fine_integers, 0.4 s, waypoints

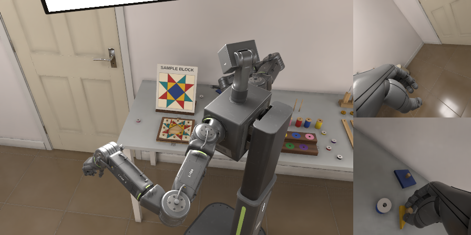R 374 -491 21, 0 0 -100, 27 -96 0, 9, tips 12 28 105, 20 50 106, 6 51 106, -8 34 56, -18 33 50. L 360 519 248, 1 0 -100, -98 -21 -1, 17, tips 13 -25 104, 20 -54 105, 5 -54 105, -8 -33 56, -18 -33 50. Base. Camera -379 920 1200, 48 -59 -65, -78 -63 -1
37371,-49124,2073,31095,4206,-31,929,1250,2845,10476,2045,4990,10574,553,5078,10550,-810,3362,5570,-1787,3281,5010,36009,51908,24778,-24387,19744,-55,1693,1293,-2463,10448,1951,-5403,10536,525,-5429,10533,-842,-3333,5579,-1807,-3271,5003,0,0,0

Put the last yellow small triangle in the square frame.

37356,-49140,2053,31094,4204,-30,0,1248,3098,10385,1949,4499,10512,557,4783,10478,-812,3364,5569,-1737,3265,4985,36018,51906,24775,-24384,19743,-59,1696,1275,-2412,10451,1949,-5464,10549,523,-5434,10532,-847,-3333,5575,-1772,-3317,4968,-2,-20,4
